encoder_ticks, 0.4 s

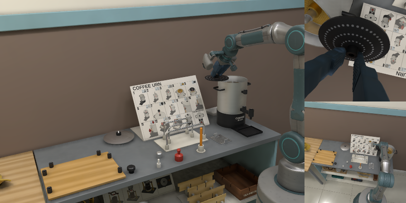R joints -3 0 104 -2 36 4, 605 22 1133, 65 1 -76, 0 100 2, 21. Torso joints 43. Base. Camera -736 950 1550, 87 -37 -33, -40 -92 -4
2019,2048,3229,2030,2455,2092,21,43,0,0,2048

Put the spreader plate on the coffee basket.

2130,2082,3192,2049,2459,2058,0,43,0,0,2048
